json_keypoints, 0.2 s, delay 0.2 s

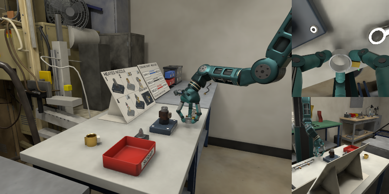R 506 -2 41, 1 1 -100, -56 -83 -1, 35, tips 0 -27 152, 23 13 152, -22 13 152. Base. Camera 47 780 369, 68 -70 -24, -72 -70 0
{"arm": {"points": [504.4, -2.6, 160.7, 521.4, 21.2, 41.1, 490.1, -24.7, 40.4], "thumb": [0.0, -26.6, 151.9], "index": [22.8, 13.2, 151.9], "middle": [-21.8, 12.6, 152.0]}, "base": [0.0, 0.0, 0.000]}

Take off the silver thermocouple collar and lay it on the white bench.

{"arm": {"points": [504.6, -2.7, 155.6, 516.1, 14.0, 35.6, 492.6, -19.2, 35.6], "thumb": [0.0, -14.8, 147.6], "index": [7.8, 2.2, 144.9], "middle": [-7.1, 3.8, 145.7]}}
